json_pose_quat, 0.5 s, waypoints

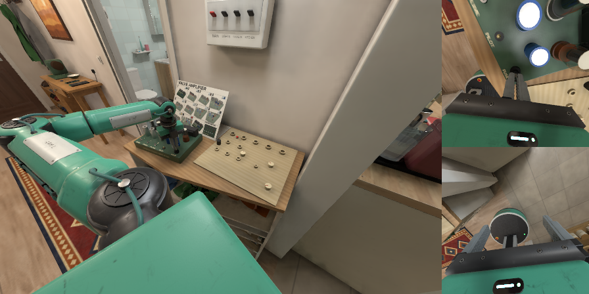R 551 -186 250, 0 0 -100, 0 -100 0, 110. L 276 660 94, 0 0 -100, 100 -6 0, 5. Base. Head 52 40. Camera 106 69 566, 47 60 -64, 79 -62 0
{"right": {"position": [0.551, -0.186, 0.250], "rotation": [0.001, 1.000, 0.000, -0.001], "gripper": 0.110}, "left": {"position": [0.276, 0.660, 0.094], "rotation": [0.002, 0.726, 0.687, 0.001], "gripper": 0.005}, "base": [0.000, 0.000, 0.000], "head": [0.906, 0.697]}

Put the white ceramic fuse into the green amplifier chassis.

{"left": {"position": [0.277, 0.661, 0.082], "rotation": [0.002, 0.726, 0.687, 0.002], "gripper": 0.006}}
